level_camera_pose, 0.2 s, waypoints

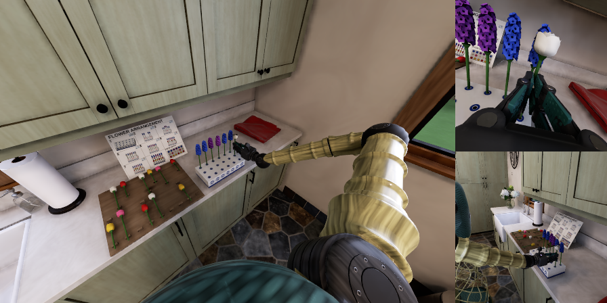R 54 618 800, -64 13 76, 77 0 64, 5. Base. Camera 770, 0 64 77, 100 0 0
R514655450436513576577500564005 B500500500

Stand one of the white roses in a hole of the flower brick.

R514664450437514576577500564000
